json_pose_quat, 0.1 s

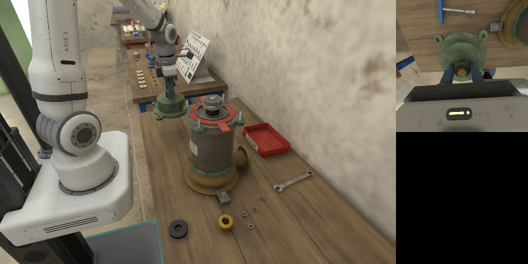R 354 271 220, 0 1 -100, 4 -100 -1, 38. Base. Camera 260 -515 582, 21 79 -58, 96 -26 -2
{"arm": {"position": [0.354, 0.271, 0.220], "rotation": [0.005, -1.000, -0.020, -0.001], "gripper": 0.038}, "base": [0.000, 0.000, 0.000]}

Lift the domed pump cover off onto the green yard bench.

{"arm": {"position": [0.352, 0.264, 0.178], "rotation": [0.003, -1.000, -0.021, 0.001], "gripper": 0.000}}
